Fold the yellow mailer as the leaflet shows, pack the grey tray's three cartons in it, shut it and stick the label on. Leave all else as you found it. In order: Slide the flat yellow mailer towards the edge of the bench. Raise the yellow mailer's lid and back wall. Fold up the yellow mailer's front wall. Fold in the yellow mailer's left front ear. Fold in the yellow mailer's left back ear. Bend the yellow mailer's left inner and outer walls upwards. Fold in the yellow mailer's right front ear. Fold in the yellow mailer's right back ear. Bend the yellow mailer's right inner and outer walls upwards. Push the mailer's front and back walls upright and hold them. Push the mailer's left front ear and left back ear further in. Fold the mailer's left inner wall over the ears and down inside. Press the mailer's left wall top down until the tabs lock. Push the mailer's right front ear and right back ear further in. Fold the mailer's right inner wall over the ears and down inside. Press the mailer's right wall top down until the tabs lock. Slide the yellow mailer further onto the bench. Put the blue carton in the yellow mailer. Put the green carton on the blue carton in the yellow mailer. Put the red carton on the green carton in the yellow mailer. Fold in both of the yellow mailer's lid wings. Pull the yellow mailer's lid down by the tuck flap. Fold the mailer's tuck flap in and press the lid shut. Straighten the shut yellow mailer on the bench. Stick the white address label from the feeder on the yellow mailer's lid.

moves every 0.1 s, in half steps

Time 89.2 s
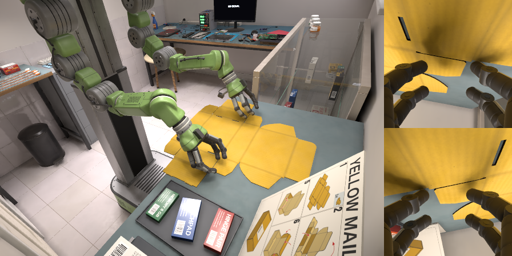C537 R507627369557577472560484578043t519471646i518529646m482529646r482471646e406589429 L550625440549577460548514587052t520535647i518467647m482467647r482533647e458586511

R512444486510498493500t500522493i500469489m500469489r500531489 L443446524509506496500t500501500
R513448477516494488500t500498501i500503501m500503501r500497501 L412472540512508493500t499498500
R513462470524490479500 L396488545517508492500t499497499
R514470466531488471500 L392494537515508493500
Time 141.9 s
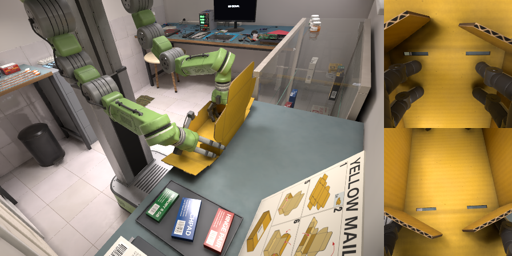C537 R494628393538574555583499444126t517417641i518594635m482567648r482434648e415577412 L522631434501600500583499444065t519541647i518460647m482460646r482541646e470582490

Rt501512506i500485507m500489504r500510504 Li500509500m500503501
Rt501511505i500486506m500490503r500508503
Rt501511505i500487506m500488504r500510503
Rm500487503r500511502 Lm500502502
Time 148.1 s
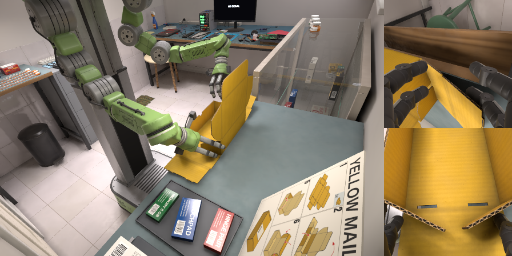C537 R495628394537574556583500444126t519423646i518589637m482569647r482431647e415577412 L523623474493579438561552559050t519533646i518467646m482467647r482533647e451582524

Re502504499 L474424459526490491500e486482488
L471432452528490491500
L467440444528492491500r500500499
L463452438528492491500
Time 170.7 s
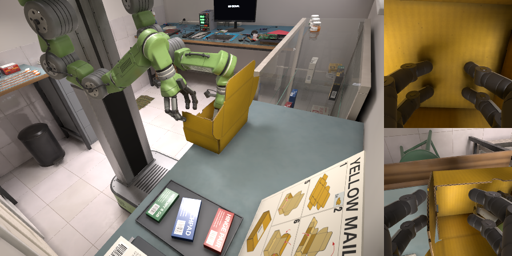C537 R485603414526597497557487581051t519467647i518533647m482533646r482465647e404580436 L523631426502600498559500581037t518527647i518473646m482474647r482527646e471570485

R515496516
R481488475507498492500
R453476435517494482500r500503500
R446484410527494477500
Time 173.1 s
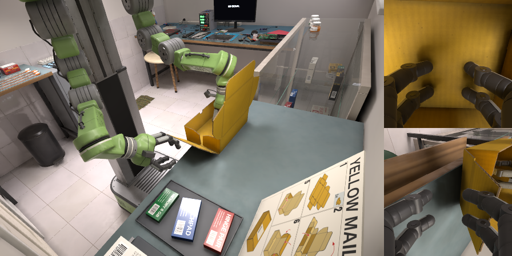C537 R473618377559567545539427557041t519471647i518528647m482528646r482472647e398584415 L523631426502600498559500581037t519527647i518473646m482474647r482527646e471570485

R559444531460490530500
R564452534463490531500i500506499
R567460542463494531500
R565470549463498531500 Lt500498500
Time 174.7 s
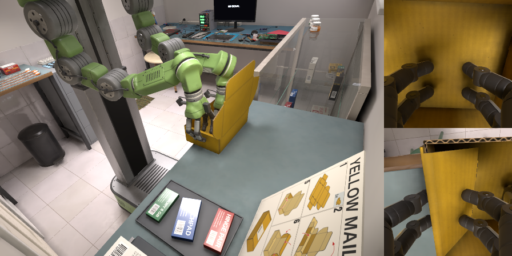C537 R499623401513599495560496580039t519472646i518527646m482524646r482473646e421579430 L522631426502600498559500581034t518524646i518474646m482474647r482527646e471571485

R501538502497500502500i500507502r500498501 Lt500502501
R502530499497500502500t500501500i500498500m500498500r500502500
R500522497497500502500t500507498i500489497m500491497r500510497 Lt500503501
R498514497497500502500i500487497m500490497r500511497 Lt500504501
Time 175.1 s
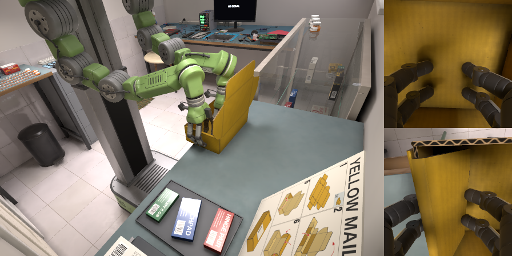C537 R500628401512599492560499580037t519474646i518526646m482523645r482474646e421581430 L523631426502600497559501581034t518524646i518474646m482474647r482527646e471571485

Rt500508498i500488497m500490498r500512497
R499504498t500507498i500491498m500492498r500511497 Lt501504501i500488504
R498502497503498498500t500507498i500493498m500493498r500511497
R498500497508498494500t500509498i500492498m500491498r500513497 Lt501504502
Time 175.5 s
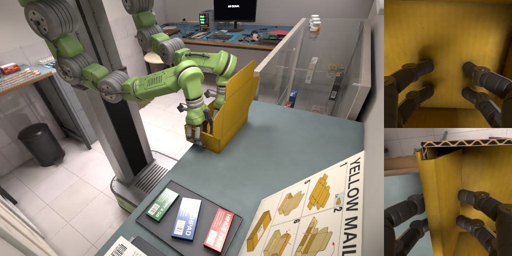C537 R499629400512599493560498580024t519479645i518519645m482517644r482479645e421581430 L522631426502600498559501581034t519525646i518475646m482474647r482527646e471571485

R496498495513498490500t500508499i500491498m500490498r500513497 Lt500505502
R495498494514498489500t500508498i500489497m500489497r500514496 Li500487504
R495498494517498489500t500508498i500488496m500487495r500514496 Li500487503
R495498494517498489500t500508497i500486495m500485494r500514495
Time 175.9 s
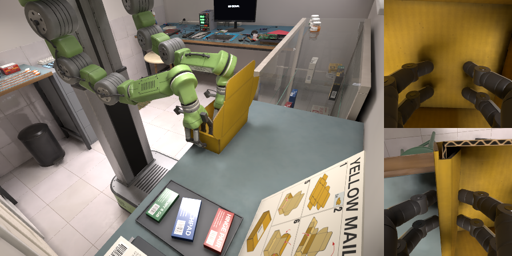C537 R498628399520598504558485580020t519482645i518519645m482517645r482483645e418582428 L523631426502600498559501581035t519525647i518474647m482474647r482527646e471570485

R494496492516496488500t500508497i500485494m500484493r500514495
R494496492514496489500t500508497i500483493m500482492r500514495 Lt500505501
R495496494510498493500t500508497i500482492m500480491r500515494 Li500487503
R496496495503500498500t500508497i500482492m500480491r500515494
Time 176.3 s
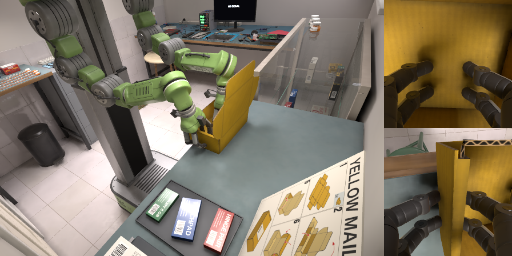C537 R498628399526596512555475580013t519485644i518514644m482513644r482486644e415583427 L523631426502600498559501581035t519525646i518474646m482474647r482527646e471570485

R499496498494502505500t500508497m500481491r500515494 Lt499506501
R500498500486502511500t500508496i500485493r500515493
R502502503480502513500t500508496i500488495m500485492r500515493
R502504503480504513500t500514495i500484494m500480491r500521491 L498510507t499510501i500481503m500495500r500504500
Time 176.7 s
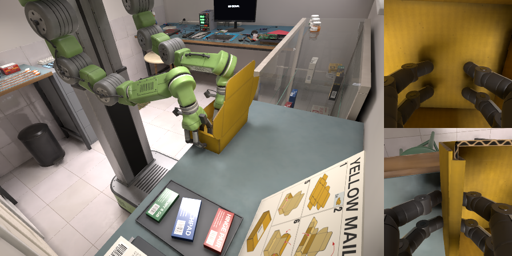C537 R498629399519598501558488581005t519488643i518508642m482508642r482488643e417582428 L523631426502600498559500581037t518527646i518474646m482474647r482527646e471570485

R502508503484504512500t500514495i500484493m500480490r500522490 L499468508500500497500t500517501i500474502m500490500r500510501
R501508502489502509500t500515494i500483493m500479490r500524490e512508506 L499428511495494504500t500520499i500467499m500485500r500515500
Rt500516493i500482492m500478488r500524488 L498404514484472515500i500482497m500482500r500518500
Rt500516492i500481491m500477488r500525487 L496414521475450529500t500512500i500492498m500481500r500519500
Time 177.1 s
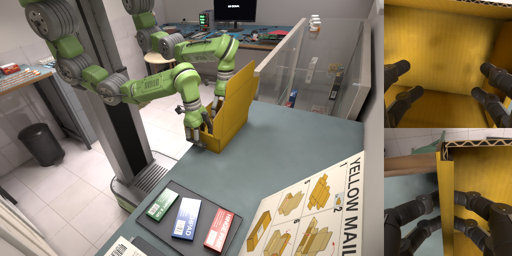C537 R498629398514599494560496580004t519489644i518508642m482508643r482489644e419583430 L522617428496599490547511588088t518548646i518444647m482457647r482543647e472566488

Rt500517492i500480490m500476487r500526486 L493430518472440539500t500511500i500496499m500482500r500518500
Rt500518491i500479489m500475486r500527485 L489450511475438547500i500498500
Ri500478489m500474485r500529484 L487470503484438555500
L488484497491440560500
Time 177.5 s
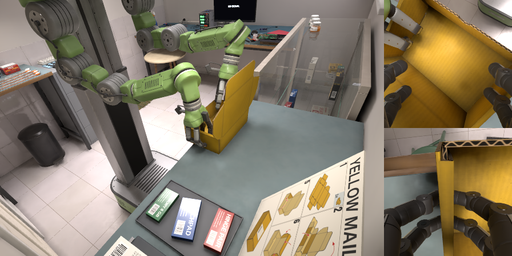C537 R498629398514599494560497580003t519489644i518508642m482508643r482489644e419583429 L519608429471590468496532595099t518558646i518442646m482443647r482557647e475559495

L487492493492442562500
L484496489492442562500
L483496488492442562500
L478502481485450562500
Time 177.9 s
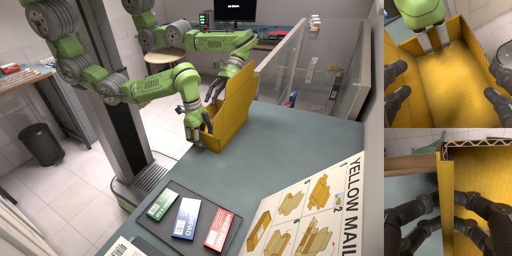C537 R498629398514599494560497580003t519489644i518508642m482508643r482489644e419583430 L515606426452570447445524580100t518558646i518442647m482443647r482557647e479556499

Rt500519490 L469510466471466560500
L459516446463480551500
L450520428467492536500
L442522418477498520500
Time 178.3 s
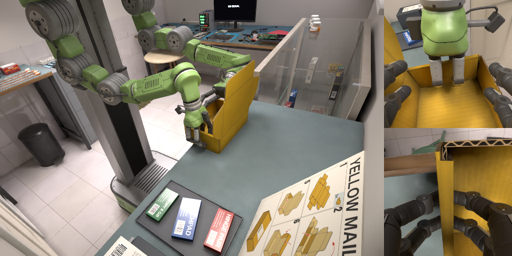C537 R498629398514599494560497580003t519489644i518508642m482508643r482489644e419583429 L506609413442538428428518567100t518558646i518442647m482442647r482557647e480562499

L440520415489500509500
L447520427496500501500
L468524459
L489526489
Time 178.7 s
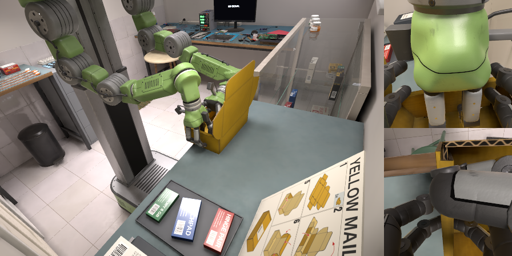C537 R498629398514599494559496580003t519489644i518508642m482508643r482489644e419583430 L497613401441534427428519566100t518558646i518442647m482442647r482558647e478566493

L498528501
L498532501
L498540501
L497544502
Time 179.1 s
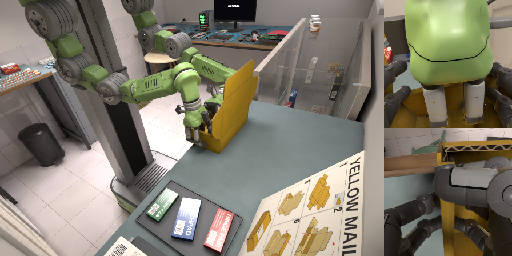C537 R497629398514599494560497580003t519489644i518508643m482508643r482489644e419583429 L498615400442533425429525566100t518558646i518442647m482443646r482559646e478568492

R501510502501500502500 L495542504
Rm500473484 Lm500499500
Lt500501500r500498500
hold
Lm500500501
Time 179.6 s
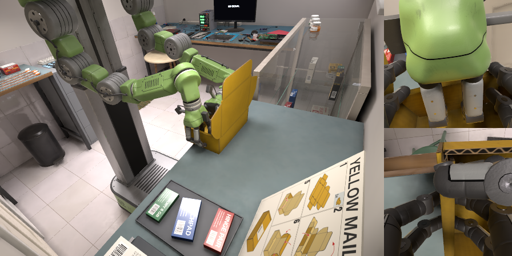C537 R497629398513599494560497580003t519489644i518508643m482509643r482489644e420583429 L498615400443533425429527565099t519557646i518442647m482442646r482558646e478568492

hold
Lt499502500
hold
L497530502
L497514502e499504498
L497496502t499502500m500500502r500498501e492508503
Re498502501 L498478501r500499500e494510505
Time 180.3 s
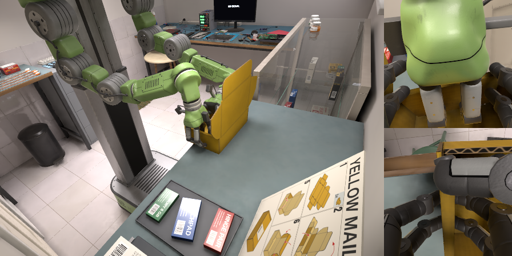C537 R498629398513599494560497580003t519489643i518509643m482509643r482489644e419583429 L497614401443534425428524566100t518559647i518442647m482441647r482557647e477570494

Re498498501 L507468512t500499500m500502501r500501500e497512510
Re498496501 L528470544r500501500e506512521
L548480572m500501499e516502531
L556484583503502500500e523490530
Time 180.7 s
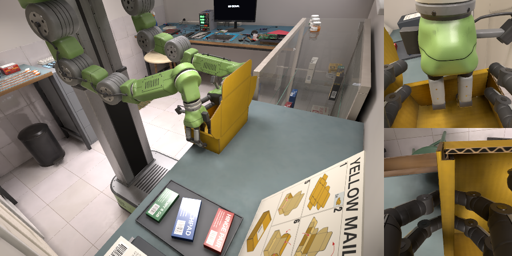C537 R498629398513599494559497580003t519489643i518509643m482509643r482489644e419582430 L503609409442535426428520566100t518558647i518442647m482443647r482558647e477572498

Re498506501 L557484585508502494500m500499499
L555480581516502488500
R504508499t500519490i500478489m500472483 L552478581521502484500
R513504490 L554476580524502482500
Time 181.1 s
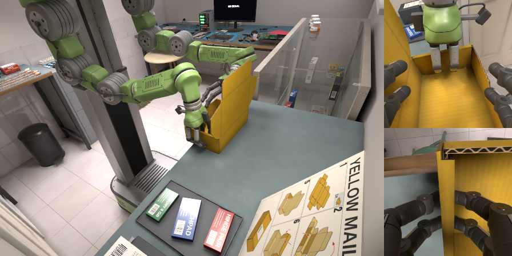C537 R498629398513599494559497580003t519489643i518509643m482509643r482489644e419582429 L515605426444545430429518568100t518558647i518442647m482442647r482558647e481567504

R524502479500498500500 L553478573522506476500t500496500i500505500m500505500r500496500
R536502465500496500500 L550478550512516466500t500490500i500510500m500510500r500490500
R544502456 L546478528504528456500t500488500i500512500m500512500r500488500
R548502451502496499500 L543476517502532453500i500512500m500512500r500488500
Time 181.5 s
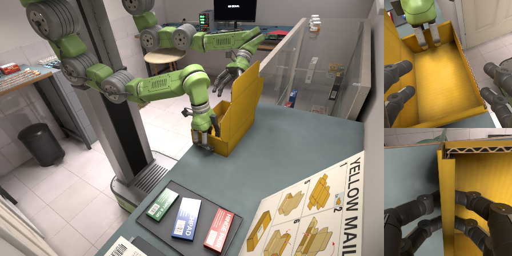C537 R505629392512599495558497582003t519490643i518509643m482509643r482490644e427579425 L526601438451563440442527577083t518549647i518450646m482450647r482550647e486561505

R548502451500496497500 L542476518502532453500t500495500i500512500m500512500r500488500
R546502452499496498500 L540478520500532454500t500497500i500512500m500512500r500488500
R541502458499496498500 L540478520499532453500t500495500i500512500m500512500r500488500
R534502466499496498500 L542478518500532454500t500493500i500512500m500512500r500488500
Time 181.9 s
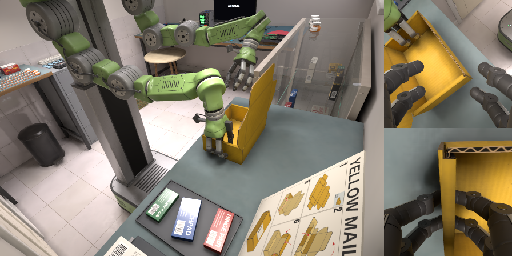C537 R515629383513599495555497583003t519490643i518509643m482509643r482490644e437571418 L536597442463579451474542587063t518543647i518464647m482464647r482536647e489558504

R523500477t500511495i500486494m500482491r500518492 L540478520500530454500t500490500i500512500m500512500r500488500
R510498490497500500500t500502499i500497499m500497499r500503499 L540476520500530454500t500488500i500506500m500506500r500494500
R500496497496500501500t500499500i500501500m500501500r500499500 L539480518500532454500t500488500i500505500m500505500r500495500
R498494501496502501500t500499500i500501500m500501500r500499500 L537482515500534457500i500501500m500501500r500499500
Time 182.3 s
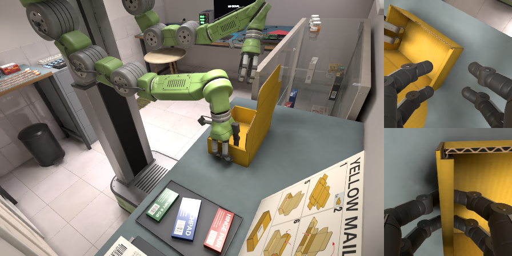C537 R519629380512599494554498584006t519488644i518510644m482510644r482488644e441568416 L546593446480588457509545589040t518530647i518474647m482474647r482527647e490559503

R498492501497502502500t500499500i500502500m500501500r500499500 L530486510500538464500t500496499i500511498m500511498r500489498
R497494500498500501500t500498500i500502500m500502500r500498500 L521490504499544476500t500499500i500501500m500501500r500499500
R497486500t500491501i500510501m500510501r500491501 L514494502499550483500t500497499i500504499m500504499r500496499
R497458500t500489501i500511502m500514501r500490501 L508496501499552483500t500487497i500514495m500514495r500485495
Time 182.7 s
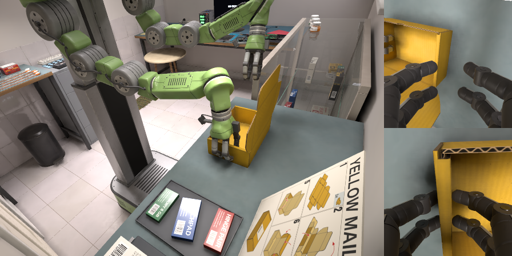C537 R519627379511599492554500584013t519485644i518514644m482514644r482485645e441568417 L551591448485591462545540580031t518526646i518478646m482478646r482522646e493558501

R497430502t500492502i500510502m500511502r500491502 L508494501499552483500t500497501i500499501m500499501r500501501
R497420502t500496501 L508494501501552484500r500504501
R490426493t500495501i500507501m500505501r500494501e509474496 L508492501501552484500t500505502i500491503m500491503e521472484
R472444473t500490501i500511501m500510501r500489501 L509494498501552484500e519470485
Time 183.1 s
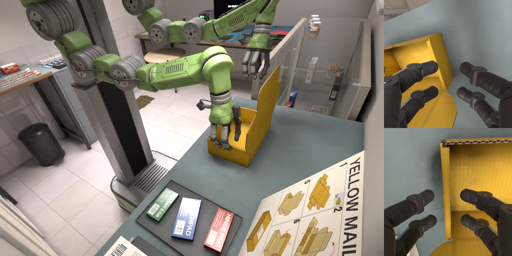C537 R518612379512599492554500584032t519475646i518524646m482525646r482476647e441563416 L554590448482593469576533556027t518522647i518479647m482479647r482521646e497554499

R456460458t500485500i500516500m500515500r500485500e495492486 L509494498501552484500e516470485
R448470455499498498500t500483500i500518500m500518500r500482500 L508496497501552484500
R440478458499494496500t500482500i500519500m500519500r500481500 L508496497501552484500
R430486465497488492500t500482500i500519500m500519500r500481500 L509494498499554483500
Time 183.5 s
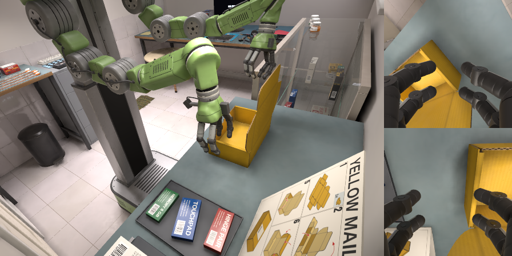C537 R508605370514599492553500585071t519456647i518543647m482543647r482457647e435564413 L557590448481595476595524522030t518523647i518477647m482477647r482523646e500549495

R428492472496484491500t500482500i500519500m500519500r500481500 L508494501499554483500
R426498476494482489500t500481500i500519500m500519500r500481500 L508494501501552484500
R426498476494482489500t500485500i500516500m500516500r500484499 L508494501501552484500
R425502474496482491500 L507494500499552486500
